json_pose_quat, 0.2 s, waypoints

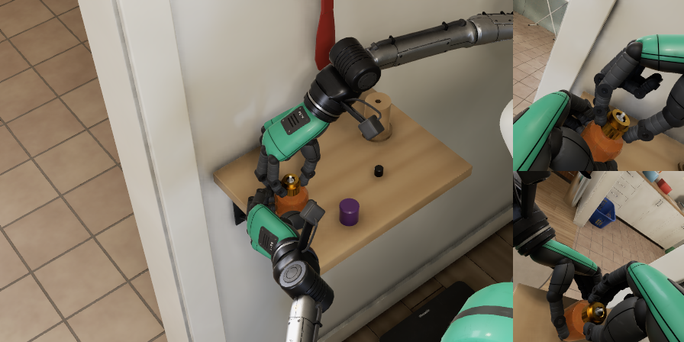R 501 -34 85, 2 3 -100, 55 83 4, 22, tips 14 24 125, 24 61 125, 6 62 125, -10 40 64, -21 39 58. L 504 -39 39, 19 -89 -40, -98 -20 -3, 44, tips 15 -13 124, 20 -71 125, 4 -73 125, -12 -73 122, -27 -87 109. Camera -20 659 1083, 43 -51 -74, -80 -59 -6
{"right": {"position": [0.501, -0.034, 0.085], "rotation": [0.006, 0.290, 0.957, 0.018], "gripper": 0.022, "thumb": [0.014, 0.024, 0.125], "index": [0.024, 0.061, 0.125], "middle": [0.006, 0.062, 0.125], "ring": [-0.010, 0.040, 0.064], "little": [-0.021, 0.039, 0.058]}, "left": {"position": [0.504, -0.039, 0.039], "rotation": [0.337, 0.644, -0.535, 0.430], "gripper": 0.044, "thumb": [0.015, -0.013, 0.124], "index": [0.020, -0.071, 0.125], "middle": [0.004, -0.073, 0.125], "ring": [-0.012, -0.073, 0.122], "little": [-0.027, -0.087, 0.109]}}

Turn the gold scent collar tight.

{"right": {"position": [0.502, -0.035, 0.084], "rotation": [0.010, 0.497, 0.867, 0.021], "gripper": 0.007, "thumb": [0.017, 0.043, 0.120], "index": [0.022, 0.053, 0.123], "middle": [0.006, 0.051, 0.122], "ring": [-0.010, 0.040, 0.061], "little": [-0.020, 0.039, 0.057]}, "left": {"position": [0.504, -0.040, 0.036], "rotation": [0.343, 0.647, -0.529, 0.428], "gripper": 0.029, "thumb": [0.015, -0.042, 0.118], "index": [0.020, -0.055, 0.120], "middle": [0.004, -0.063, 0.122], "ring": [-0.013, -0.068, 0.121], "little": [-0.033, -0.084, 0.110]}}
